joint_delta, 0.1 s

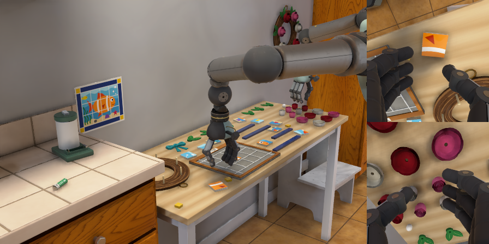R joints 100 33 -126 61 -66 22 39, 654 -360 826, 1 1 -100, 15 99 1, 39, tips 0 -29 145, 23 27 146, 0 27 146, -23 27 146. L joints 104 80 -117 109 -76 -2 14, 418 465 817, 1 -1 -100, 26 97 -1, 39, tips 0 29 145, 23 -27 147, 0 -28 147, -23 -28 147. Torso joints 673. Base. Camera -526 1436 1410, 72 -62 -32, -66 -75 -3

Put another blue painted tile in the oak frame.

R499499500498500501500501t500499501i500501500m500501500r500501500 L501519502492494501457501t500501500i500500500m500500500r500500500 B500500500
